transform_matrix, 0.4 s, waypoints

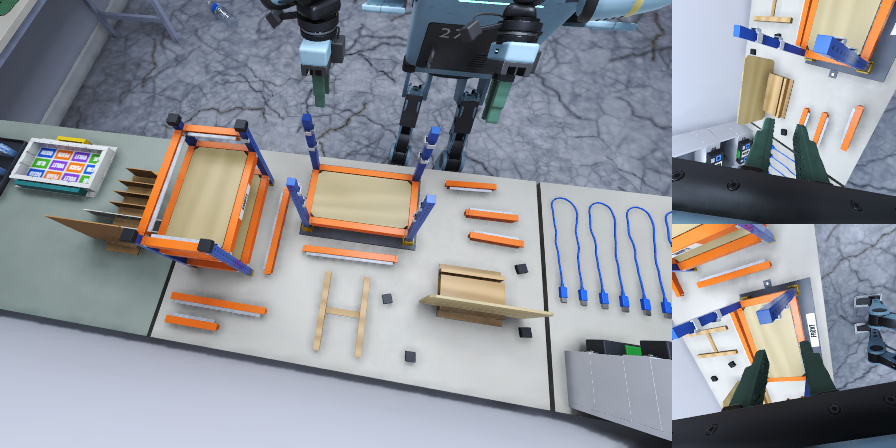R 405 -337 330, 21 0 -98, -98 -2 -21, 36. L 413 0 333, 64 0 -77, -77 -1 -64, 22. Base. Camera 859 -201 834, -33 -11 -94, -18 98 -5
right matrix: 0.016 -0.978 0.208 0.405 -1.000 -0.016 0.004 -0.337 -0.001 -0.208 -0.978 0.330; gripper: 0.036
left matrix: 0.011 -0.769 0.639 0.413 -1.000 -0.010 0.004 0.000 0.003 -0.639 -0.769 0.333; gripper: 0.022
base: 0.000 0.000 0.000

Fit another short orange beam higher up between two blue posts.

right matrix: 0.016 -0.978 0.208 0.405 -1.000 -0.016 0.005 -0.337 -0.001 -0.208 -0.978 0.330
left matrix: 0.011 -0.797 0.604 0.417 -1.000 -0.013 0.001 0.008 0.008 -0.604 -0.797 0.316; gripper: 0.036
